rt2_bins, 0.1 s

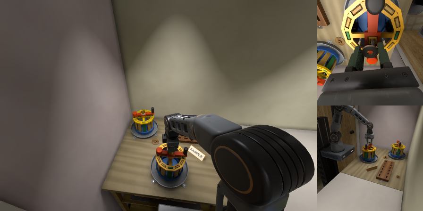R 405 158 222, 0 0 -100, -98 -20 0, 35. Base. Camera 27 177 769, 80 10 -59, 12 -99 0

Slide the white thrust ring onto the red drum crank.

0 127 127 127 128 127 127 255 128 128 128
